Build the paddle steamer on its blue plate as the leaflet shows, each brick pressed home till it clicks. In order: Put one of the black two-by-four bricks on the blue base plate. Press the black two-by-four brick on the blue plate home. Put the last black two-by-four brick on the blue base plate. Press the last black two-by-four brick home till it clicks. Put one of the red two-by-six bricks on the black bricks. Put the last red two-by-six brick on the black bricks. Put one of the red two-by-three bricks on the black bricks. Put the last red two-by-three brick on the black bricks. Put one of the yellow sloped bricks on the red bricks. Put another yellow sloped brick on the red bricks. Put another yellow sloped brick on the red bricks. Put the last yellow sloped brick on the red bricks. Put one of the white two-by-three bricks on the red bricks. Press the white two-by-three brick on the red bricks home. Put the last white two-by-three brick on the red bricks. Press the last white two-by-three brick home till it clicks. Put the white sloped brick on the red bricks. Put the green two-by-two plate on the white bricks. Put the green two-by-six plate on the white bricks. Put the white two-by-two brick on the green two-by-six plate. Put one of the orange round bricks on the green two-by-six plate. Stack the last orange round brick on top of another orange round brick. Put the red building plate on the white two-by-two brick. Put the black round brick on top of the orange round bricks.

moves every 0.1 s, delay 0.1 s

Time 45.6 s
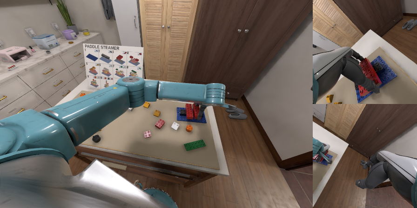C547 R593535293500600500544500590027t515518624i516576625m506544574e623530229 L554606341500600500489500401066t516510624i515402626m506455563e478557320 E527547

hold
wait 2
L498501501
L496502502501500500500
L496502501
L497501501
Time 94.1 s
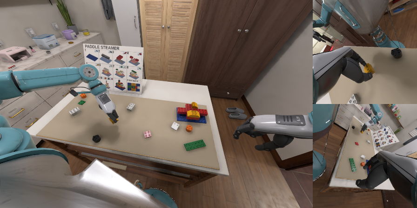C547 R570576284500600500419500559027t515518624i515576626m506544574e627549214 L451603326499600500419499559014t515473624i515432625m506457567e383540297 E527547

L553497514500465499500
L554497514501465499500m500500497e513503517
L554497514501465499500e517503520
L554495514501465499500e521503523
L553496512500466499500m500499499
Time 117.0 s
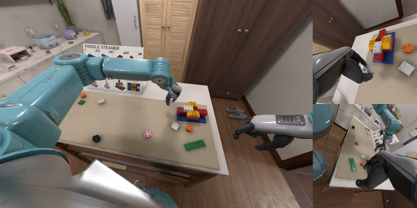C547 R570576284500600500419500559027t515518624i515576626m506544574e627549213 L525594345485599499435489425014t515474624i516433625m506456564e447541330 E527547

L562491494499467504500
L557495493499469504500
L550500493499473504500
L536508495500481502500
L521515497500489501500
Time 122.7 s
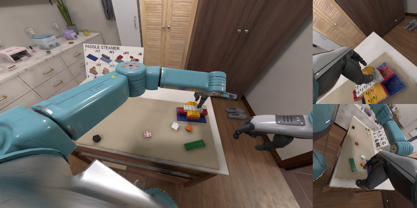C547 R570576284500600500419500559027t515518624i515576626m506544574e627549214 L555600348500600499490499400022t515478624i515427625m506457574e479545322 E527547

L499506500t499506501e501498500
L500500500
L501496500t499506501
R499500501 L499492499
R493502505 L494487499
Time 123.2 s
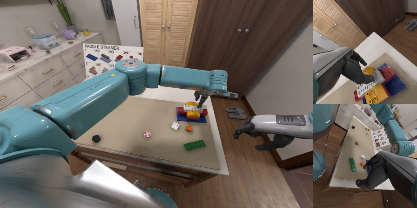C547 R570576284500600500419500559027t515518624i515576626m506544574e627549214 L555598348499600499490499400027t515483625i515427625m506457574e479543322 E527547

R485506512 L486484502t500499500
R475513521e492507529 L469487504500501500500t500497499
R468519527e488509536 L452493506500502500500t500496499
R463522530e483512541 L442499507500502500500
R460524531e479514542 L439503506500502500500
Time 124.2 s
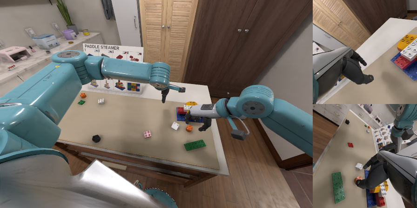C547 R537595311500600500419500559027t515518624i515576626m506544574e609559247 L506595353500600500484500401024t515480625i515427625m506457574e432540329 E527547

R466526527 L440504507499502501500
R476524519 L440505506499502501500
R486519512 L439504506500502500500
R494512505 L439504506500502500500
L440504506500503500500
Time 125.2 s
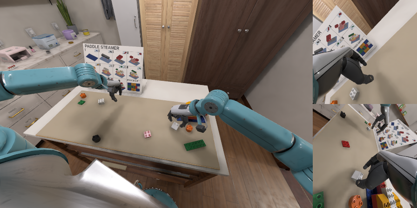C547 R524608322500600500419500559027t515518624i515576626m506544574e594565258 L441599359500600500476500403024t515480625i515427625m506457574e380538293 E527547

L439504506500502500500e486498468
L439504506500502501500e490500473
L440504506500503501500e493500479
L440505506500503500500
L440505506500502500500
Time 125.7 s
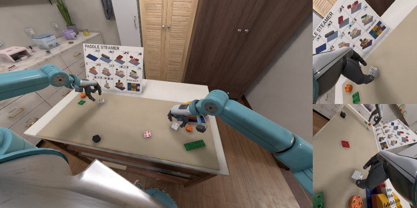C547 R524608322500600500419500559027t515518624i515576626m506544574e594566258 L405602363500600500471500404024t515480625i515427625m506457574e372536275 E527547

L441506506500502501500
L446508506500502501500
L460511505500502500500
L475512503
L488508501
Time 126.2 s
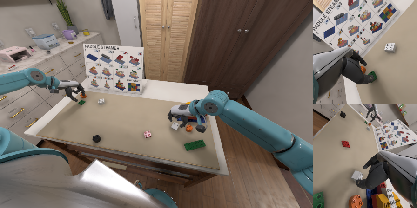C547 R524608322500600500419500559027t515518624i515576626m506544574e594566258 L381606365501600500469500405024t515480625i515427625m506457574e372537274 E527547

hold
hold
hold
R500507501
R500514501t500502501i500497500
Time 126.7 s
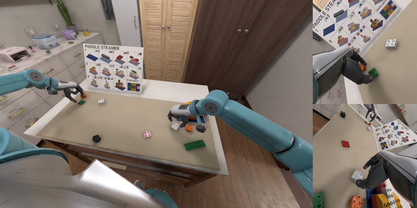C547 R524609322500600500419500559027t515518624i515576626m506544574e594566258 L379608365500600500468500405024t515480625i515427625m506457574e372538275 E527547

R500516500t500504501i500495500
R500512499t500504500i500495500
R500506500t500505500i500495500
Rt500505500i500494500
R500500500500499500500t500504500i500494500
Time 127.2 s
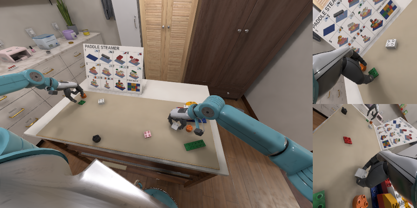C547 R524614322500600500419500559018t515523624i515570626m506544574e593569257 L379607365500600500468500405024t515480625i515427625m506457574e372538275 E527547

Rt500501500i500499500
Rt500508498i501491498m500500499
R500499500t501517496i502483495m500500497
R500490500t502522493i503478492
R501480502500502500500m500500497
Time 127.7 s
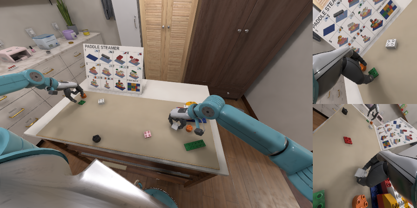C547 R524613322500600500419500558015t515526624i515567625m506544572e593568257 L379608365500600500468500405024t515480625i515427625m506457574e372538275 E527547

R502476506500512500500t502523493i503478493m500500497
R504476511500523500500m500500497
R506480516500529500500m500500497
R507484521500531500500
R507489523500532500500m500500497
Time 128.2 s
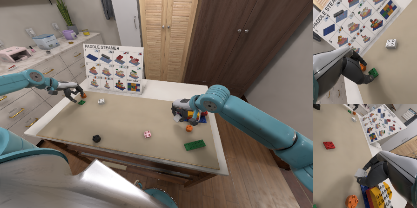C547 R526602327500600500443500582014t515526624i515566625m507544567e594564259 L379607365500600500468500405024t515480625i515427625m506457574e372538275 E527547

R508492524501532500500e487494512
R509494525501532500500m500500497
R509496525500530500500
R507501521500525500500
R505507516501518500500m500501499
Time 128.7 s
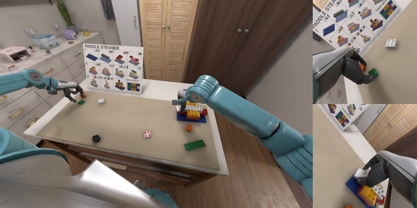C547 R531598341499600500501500600014t515526624i515566625m507544564e583561266 L379607365500600500468500405024t515480625i515427625m506457574e372538275 E527547

R503507508501510499500
L500500500
R500500500
hold
hold
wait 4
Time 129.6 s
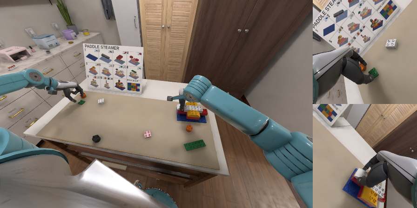C547 R531600343500600500510500600015t515526624i515566625m507545563e581561267 L379607365500600500468500405024t515480625i515427625m506457574e372538275 E527547

Lt500501500i500498500
Lt500508501i500490501
Lt500519501i500479501
Lt500526499i500477499
Lt500524497i500479497
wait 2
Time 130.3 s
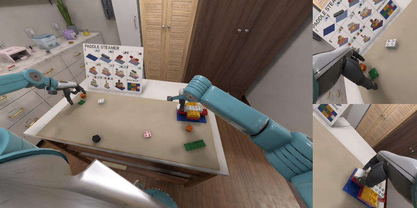C547 R531600343500600500510500600015t515526624i515566625m507545563e581561267 L379607365500600500468500405063t515506624i515400625m506457574e372538275 E527547

hold
hold
R502501500500499500500 Lt500489502i500505502
R504502500 Lt500484501i500511502
R504503499 Lt500485498i500511502
R502503499 Lt500489492i500512497
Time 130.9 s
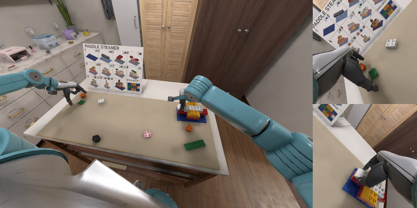C547 R532600344500600500509500600015t515526624i515566625m507545563e581562267 L379607365500600500468500405059t515503624i515400625m506457574e372538275 E527547

R501504500t501523493i504478492 Lt501488484i500510492
R501505500 Lt501490486i500510487
R501507500 Lt500495491i501510485
R500509499 Lt500499498i501504496
R501511499499500500500 Lt500494498i500503502m500500499
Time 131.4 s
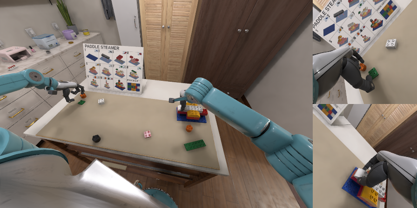C547 R533602344500600501509499600015t515526624i515566625m507545563e582563266 L379607365500600500468500405030t516484608i516422610m506457574e372538275 E527547

R501511499 Lt500498499i500502497m500500501
R501510498 Lt500497500i500503497m500500499
R501510499 Lt500501500i500497498m500500501
R501510499 Lt500500499i499497500
Lt501496499i501503499m500500499
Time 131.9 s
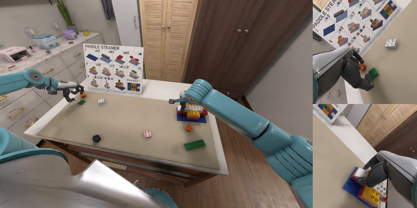C547 R533603344500600501509499600014t515526624i515566625m507545563e582563266 L379607365500600500468500405027t516481607i516422610m506457574e372538275 E527547

Lt500501500i500501498m499500500
Lt500499500i500501500m499500500
Lt500503500i500500499m500500501
hold
hold
hold
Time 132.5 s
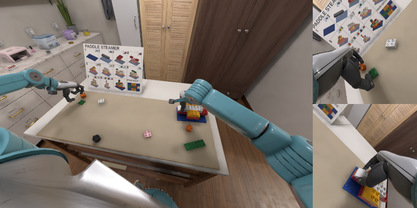C547 R533603344500600501509499600014t515526624i515566625m507545563e582563266 L379607365500600500468500405027t516482606i516424608m506457574e372538275 E527547

L500501502
hold
hold
hold
R500505500t501511497i502488497 L500511501
R500501500t500499500i500499500 L500521501
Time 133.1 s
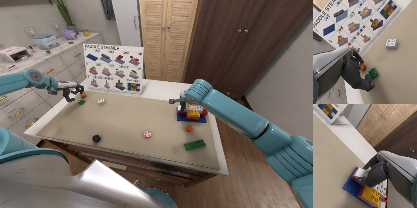C547 R533603344500600501509499600015t515526624i515567625m507545563e582563267 L379609366500600500468500405027t516483606i516424608m506457574e372538276 E527547

R500501500i500501500 L500523501
R500499500t500499500i500501500 L500519500
R500491499t500499500i500502500 L501516499
R501481496500499500500t500498500i500502500e505488502 L501514500t500497500i500503500
R504478482500496500500t500494500i500507500m500499504 L500511500t500495500i500505500
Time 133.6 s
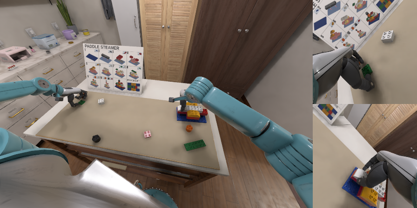C547 R533600343500600500509500600019t515524624i515570625m507545563e582562266 L379618365500600500468500405027t516482606i516424608m506457574e373539279 E527547

R508483465500493500500i500506500m500499506 L499507500i501505500
R511495453500491500500m500500506 L500503499i501505500
R512506448499489500500m499500506 Lt501498500i501505500
R512513446499488500500m499500505 Li500505500
R512516447499489501500 Lt500497500i500505500
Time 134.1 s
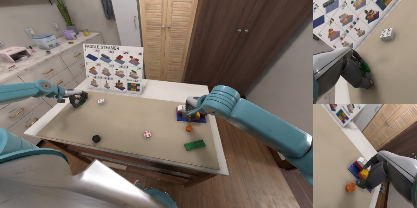C547 R538596322500600501493499600027t515518624i515576625m506544571e597563257 L379621366500600500469500405018t517477606i517431607m506457574e374540280 E527547

R512518449499490501500m500500502e530508462 Lt501496500i500500501
R510519453499490500500 Lt500499500i500501500
R507518466499492500500 Lt500497498i501505498m500500497
R504517480499495500500 Lt500494498i501508497
R502510491 Li501508497m500500497
